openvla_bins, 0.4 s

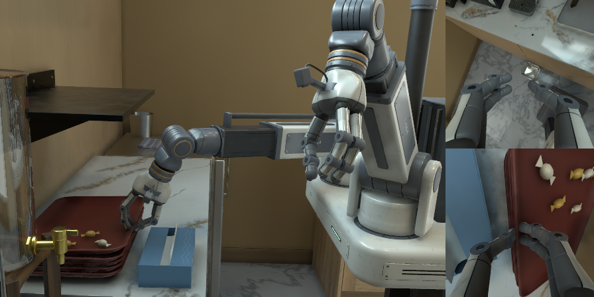R -225 190 1102, -49 84 24, -87 -46 -16, 0, tips 0 -9 145, 12 5 143, -12 5 143. L 143 31 640, -26 95 -17, -41 5 91, 26, tips 0 23 146, 12 -21 146, -12 -20 147. Camera 537, 4 -97 -23

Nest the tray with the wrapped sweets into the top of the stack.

128 128 128 128 128 128 14 128 120 129 128 137 130 128 137 130 128 128 128 128 128 128 53 128 128 128 128 128 128 128 128 128
